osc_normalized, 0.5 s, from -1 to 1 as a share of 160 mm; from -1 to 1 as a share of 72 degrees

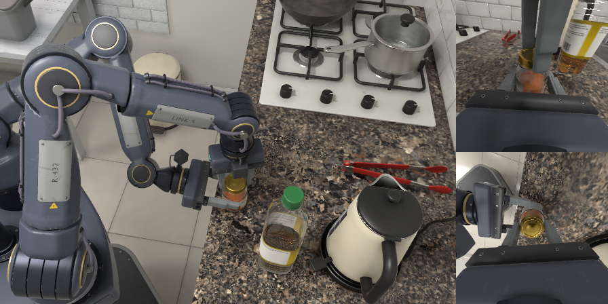R 469 -206 91, 1 0 -100, 91 -41 0, 51. L 470 -210 42, 72 -68 -17, -69 -73 0, 59. Camera 157 -594 869, 36 48 -80, 81 -58 2

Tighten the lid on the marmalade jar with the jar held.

[0.000, 0.000, 0.002, 0.001, 0.000, -0.003, -0.38, 0.000, 0.000, 0.000, 0.000, 0.000, 0.000, 0.11]
